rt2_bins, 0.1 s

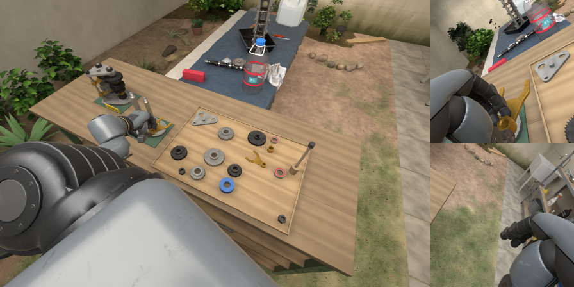R 486 -380 331, 0 0 -100, 100 0 0, 96, tips 17 -13 122, 29 106 123, 6 107 125, -18 107 121. L 276 558 156, 19 8 -98, -83 -51 -21, 14, tips 16 -32 122, 25 -65 124, 6 -61 123, -13 -42 56. Base. Head 43 54. Camera 103 50 720, 43 40 -81, 68 -73 0

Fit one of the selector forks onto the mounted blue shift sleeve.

0 128 128 128 128 128 128 0 128 128 128 128 128 128 128 128 128 128 128 128 121 145 124 128 126 133 255 128 128 128 128 128 128 128 128 128 128 128 128 128 128 128 128 128
